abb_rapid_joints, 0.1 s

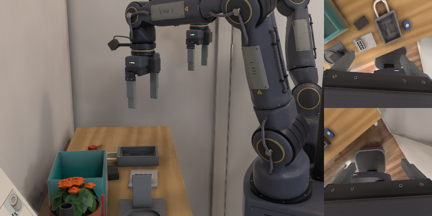R joints -16 14 11 84 -21 91 27, 420 -150 248, 0 0 -100, 0 -100 0, 110. L joints -11 12 1 89 -20 84 15, 429 222 207, 0 0 -100, 0 -100 0, 110. Torso joints 398. Base. Camera -104 1167 476, 43 -86 -26, -89 -45 0
T_ROB_R: MoveAbsJ [-15.6,14.3,10.8,83.6,-20.5,91.5,27.4], vmax, fine, tool0;
T_ROB_R: g_MoveTo 110.0;
T_ROB_L: MoveAbsJ [-11.2,11.5,0.8,89.3,-19.9,83.9,14.9], vmax, fine, tool0;
T_ROB_L: g_MoveTo 110.0;
Set_torso [397.9];
Set_base [0.0,0.0,0.0];

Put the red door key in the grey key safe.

T_ROB_R: MoveAbsJ [-15.7,14.3,10.9,83.7,-20.6,91.5,27.5], vmax, fine, tool0;
T_ROB_L: MoveAbsJ [-11.1,11.4,0.8,89.4,-19.9,83.8,14.9], vmax, fine, tool0;
Set_base [18.4,-15.0,0.0];
